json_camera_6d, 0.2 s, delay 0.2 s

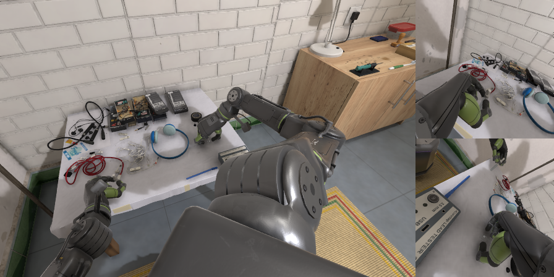R 0 15 816, -7 56 82, -93 26 -26, 16, tips 17 25 106, 17 69 108, 6 44 74, -10 40 66, -21 39 60. L -275 130 631, 31 -16 94, 92 30 -25, 1, tips 18 -34 107, 19 -56 109, 6 -45 63, -10 -43 56, -22 -42 51. Camera 584, 0 -71 -70
{"right": {"position": [0.000, 0.015, 0.816], "rotation": [0.365, 0.784, -0.502, -0.928, 0.264, -0.263], "gripper": 0.016, "thumb": [0.017, 0.025, 0.106], "index": [0.017, 0.069, 0.108], "middle": [0.006, 0.044, 0.074], "ring": [-0.010, 0.040, 0.066], "little": [-0.021, 0.039, 0.060]}, "left": {"position": [-0.275, 0.130, 0.631], "rotation": [0.245, -0.939, -0.240, 0.920, 0.303, -0.248], "gripper": 0.001, "thumb": [0.018, -0.034, 0.107], "index": [0.019, -0.056, 0.109], "middle": [0.006, -0.045, 0.063], "ring": [-0.010, -0.043, 0.056], "little": [-0.022, -0.042, 0.051]}}

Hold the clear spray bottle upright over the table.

{"right": {"position": [0.000, 0.016, 0.817], "rotation": [0.366, 0.783, -0.503, -0.928, 0.266, -0.261], "gripper": 0.017, "thumb": [0.017, 0.025, 0.106], "index": [0.017, 0.070, 0.108], "middle": [0.006, 0.044, 0.074], "ring": [-0.010, 0.040, 0.065], "little": [-0.021, 0.039, 0.060]}, "left": {"position": [-0.276, 0.131, 0.633], "rotation": [0.245, -0.939, -0.241, 0.920, 0.303, -0.248], "gripper": 0.000, "thumb": [0.019, -0.043, 0.102], "index": [0.021, -0.047, 0.103], "middle": [0.006, -0.045, 0.063], "ring": [-0.010, -0.043, 0.056], "little": [-0.021, -0.042, 0.051]}}
